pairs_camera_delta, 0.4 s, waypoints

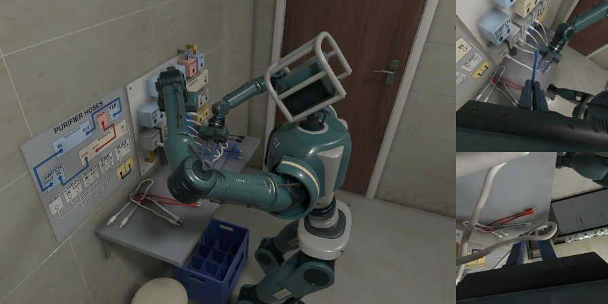R -85 20 1356, -26 95 -19, 93 19 -32, 28. L -148 -118 1097, 0 32 95, 100 2 -1, 5. Base. Camera 1763, 1 -83 -56

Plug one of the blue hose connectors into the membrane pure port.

R: position x=+3 y=+13 z=-54 rotation rx=+0.1 ry=-0.4 rz=+0.0 | L: position x=+0 y=+0 z=+0 rotation rx=+0.0 ry=+0.7 rz=+0.5 grip=-5 | base forward=+0 left=+0 turn_left=+0.0
